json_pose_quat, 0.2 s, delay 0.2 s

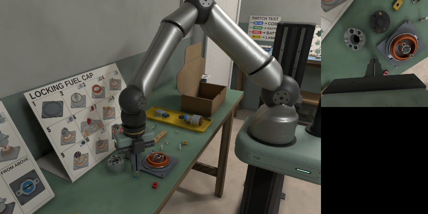R 391 -342 840, 0 0 -100, -80 59 0, 3. Base. Camera 915 37 1327, -80 -44 -40, -49 87 1
{"arm": {"position": [0.391, -0.342, 0.840], "rotation": [0.000, -0.451, 0.893, 0.002], "gripper": 0.003}, "base": [0.000, 0.000, 0.000]}

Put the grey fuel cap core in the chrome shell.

{"arm": {"position": [0.377, -0.339, 0.873], "rotation": [0.001, -0.384, 0.923, 0.001], "gripper": 0.000}}
